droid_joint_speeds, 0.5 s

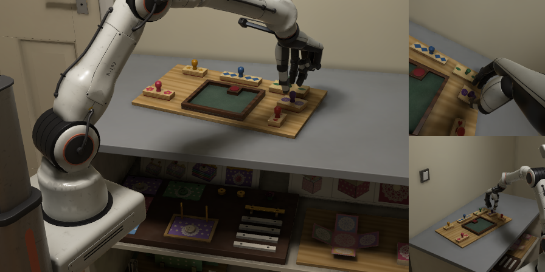R joints 20 32 82 12 38 -45, 771 -182 892, -1 0 -100, 100 0 -1, 40, tips 21 36 176, 34 97 178, 9 97 178, -14 57 94, -30 56 85. Torso joints 420. Camera -822 -986 1753, 71 49 -50, 56 -83 -3

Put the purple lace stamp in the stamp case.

[0.00, 0.03, 0.01, 0.04, -0.05, -0.03, 0.76, 0.000, 0.012, -0.001, 0.000, -0.012, 0.000, 0.000, -0.013, 0.000, 0.000, 0.000, 0.000, 0.000, 0.000, 0.000, 0.000]
